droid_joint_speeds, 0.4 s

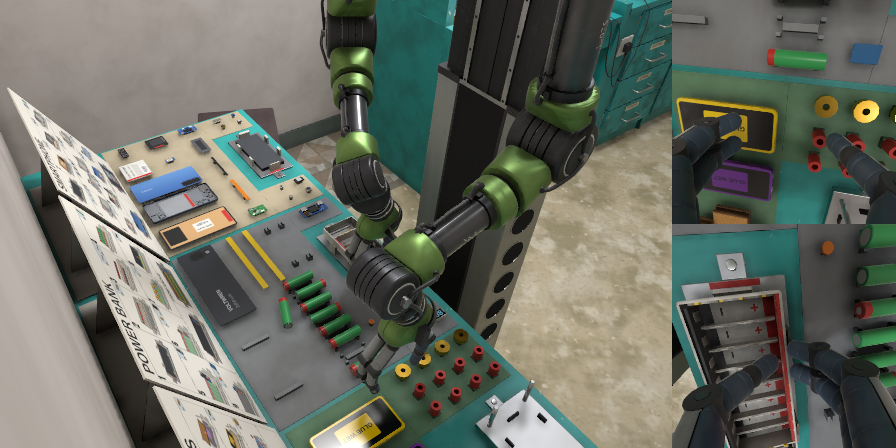R joints -58 -13 89 26 -93 56, 192 14 850, 16 0 -99, 99 -1 16, 8, tips 0 -14 145, 12 12 146, -12 12 146. L joints 5 -14 96 -3 -114 -5, 314 246 883, 13 1 -99, -99 0 -13, 76, tips 0 47 145, 12 -46 146, -12 -46 146. Torso joints 833. Base. Camera 695 623 1670, -42 -61 -67, -83 56 2

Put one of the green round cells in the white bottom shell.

[0.19, -0.13, 0.26, -0.05, -0.20, -0.11, 0.91, 0.000, -0.004, 0.000, 0.000, 0.002, 0.000, 0.000, 0.000, 0.000, 0.00, 0.00, 0.00, 0.00, 0.00, 0.00, 0.40, 0.000, 0.000, 0.000, 0.000, 0.000, 0.000, 0.000, 0.000, 0.000, 0.000, 0.000, 0.000, 0.000]
